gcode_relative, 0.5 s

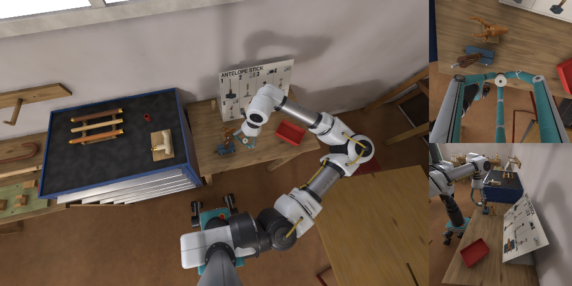R 454 -224 946, 0 0 -100, -25 -97 0, 22, tips 0 -18 199, 16 9 199, -14 8 199. Base. Camera 185 -18 1712, 35 -6 -93, -18 -98 0

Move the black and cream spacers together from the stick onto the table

G91 G1 X-6.4 Y-23.7 Z-91.9 A0.1 B-0.1 C-11.2 S7.3
